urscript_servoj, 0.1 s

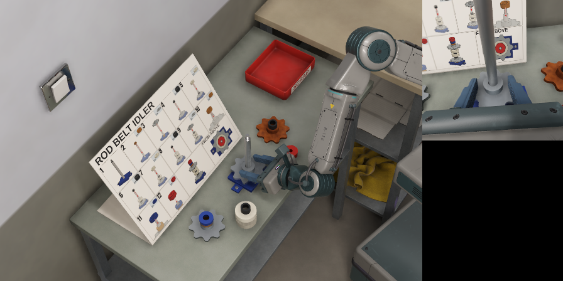R joints -38 57 45 105 -121 81 -43, 420 516 52, 88 19 -43, 21 -98 0, 53. Torso joints 454. Camera -399 1219 1621, 49 -35 -80, -64 -76 -6
servoj([-0.6671, 1.0003, 0.7785, 1.8397, -2.1176, 1.4089, -0.7462])
rq_move(132)
set_torso([0.454])

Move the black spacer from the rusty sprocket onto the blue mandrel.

servoj([-0.6495, 0.9379, 0.7984, 1.9525, -2.1019, 1.4269, -0.7010])
